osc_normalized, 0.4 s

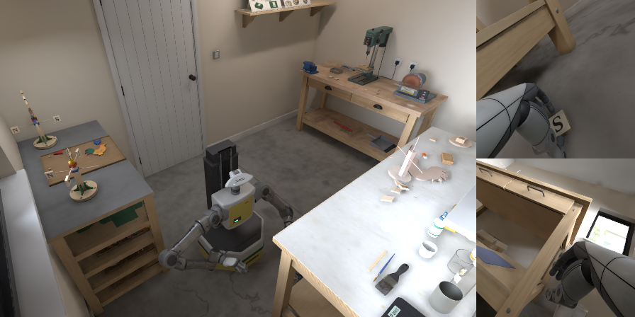R 436 -227 366, 75 30 -59, 56 17 81, 23, tips 15 31 134, 25 70 135, 7 71 135, -11 43 71. L 560 213 15, 0 -1 -100, -79 62 0, 32, tips 14 -17 123, 17 -84 125, 6 -47 80, -10 -43 71. Base. Camera 1238 -932 2081, -63 51 -59, 62 78 0

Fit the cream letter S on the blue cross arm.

[0.000, 0.000, 0.000, 0.000, 0.000, 0.000, 0.55, 0.000, 0.000, 0.000, 0.000, 0.000, 0.000, 0.000, 0.000, 0.000, 0.000, 0.000, 0.000, 0.000, -0.001, -0.045, 0.000, 0.000, 0.000, 0.44, 0.003, -0.014, -0.004, 0.000, 0.014, -0.004, 0.000, 0.000, 0.000, 0.000, 0.000, 0.000, 0.000, 0.000, 0.000]
